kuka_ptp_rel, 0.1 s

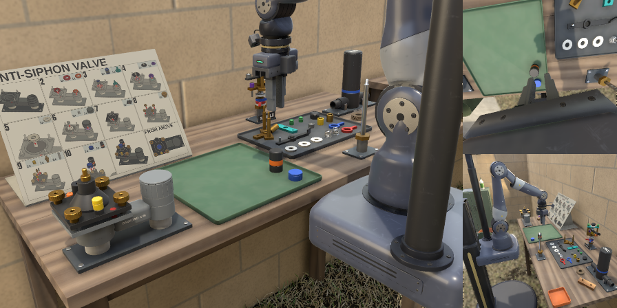R joints -5 13 106 0 61 -5, 390 32 158, 0 0 -100, 18 -98 0, 21. Torso joints 502. Base. Camera -346 723 443, 74 -56 -37, -62 -79 -4

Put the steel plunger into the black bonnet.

PTP_REL {A1 4.06, A2 0.78, A3 -0.36, A4 0.00, A5 -0.44, A6 -4.06}
